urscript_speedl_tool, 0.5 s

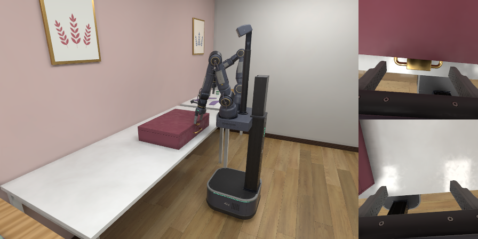R 329 449 2233, -8 100 4, 49 0 87, 110. L 149 574 1732, -20 98 10, 48 1 87, 110. Base. Camera 1501, -1 31 95, 100 2 0

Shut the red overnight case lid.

speedl(in_tool([-0.001, 0.000, 0.000, 0.00, 0.00, 0.00]), a=5) # right
rq_move(0) # right
speedl(in_tool([0.037, -0.013, -0.122, -0.01, -0.15, -0.01]), a=5) # left
rq_move(0) # left
set_base([0.000, 0.000, 0.000])
